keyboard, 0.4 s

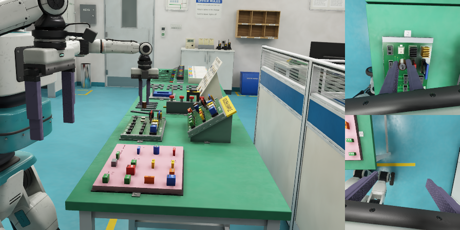R -250 219 774, 0 100 0, -19 0 -98, 128. L -126 371 1760, 0 100 -1, 99 0 13, 20. Base. Camera 1280, 1 24 97, 100 -3 0

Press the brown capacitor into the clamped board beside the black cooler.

L> a4 f31 w18 e8 x20
